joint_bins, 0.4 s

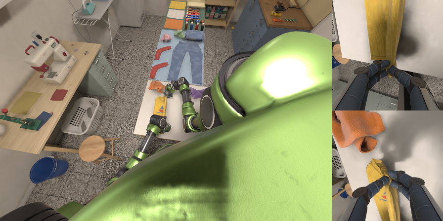R joints 31 7 77 55 -77 92, 527 -348 909, 17 19 -97, -67 -70 -25, 0, tips 0 -4 145, 12 9 147, -12 10 146. L joints -58 2 89 25 -85 103, 281 -123 907, 17 19 -97, -67 -70 -26, 0, tips 0 8 145, 12 -4 146, -12 -4 146. Torso joints 806. Base. Head -34 66. Camera 82 -36 1788, 33 -23 -91, -57 -82 0

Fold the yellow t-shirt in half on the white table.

142 130 109 145 124 102 0 128 128 128 128 128 128 128 128 128 112 136 108 113 140 142 0 128 128 128 128 128 128 128 128 128 128 128 128 128 128 128
